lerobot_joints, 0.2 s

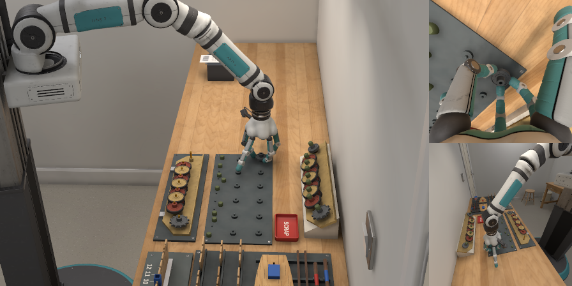R joints 2 78 62 0 40 30, 706 -18 18, 0 0 -100, 85 -53 0, 32, tips 0 -23 145, 109 -35 132, 14 20 146, -14 20 146, -110 -36 131. Torso joints 877. Base. Camera 293 -1779 1173, 12 84 -52, 99 -17 -4
{"j1.pos": 1.7, "j2.pos": 77.8, "j3.pos": 62.0, "j4.pos": 0.2, "j5.pos": 40.3, "j6.pos": 30.4, "grip.pos": 20, "thumb_x.pos": 0.0, "thumb_y.pos": -23.4, "thumb_z.pos": 145.3, "index_x.pos": 109.4, "index_y.pos": -35.4, "index_z.pos": 131.7, "middle_x.pos": 14.0, "middle_y.pos": 19.9, "middle_z.pos": 145.7, "ring_x.pos": -14.3, "ring_y.pos": 19.6, "ring_z.pos": 145.8, "little_x.pos": -110.3, "little_y.pos": -36.1, "little_z.pos": 131.5, "t1.pos": 877.1, "forward.pos": 0.0, "left.pos": 0.0, "turn_left.pos": 0.0}

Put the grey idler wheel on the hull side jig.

{"j1.pos": 1.7, "j2.pos": 75.1, "j3.pos": 64.6, "j4.pos": 0.2, "j5.pos": 40.2, "j6.pos": 30.4, "grip.pos": 11, "thumb_x.pos": 0.0, "thumb_y.pos": -5.4, "thumb_z.pos": 135.3, "index_x.pos": 103.4, "index_y.pos": -33.4, "index_z.pos": 136.7, "middle_x.pos": 4.0, "middle_y.pos": 5.9, "middle_z.pos": 136.7, "ring_x.pos": -3.3, "ring_y.pos": 4.6, "ring_z.pos": 136.8, "little_x.pos": -104.3, "little_y.pos": -34.1, "little_z.pos": 136.5, "t1.pos": 877.2, "forward.pos": 0.0, "left.pos": 0.0, "turn_left.pos": 0.0}
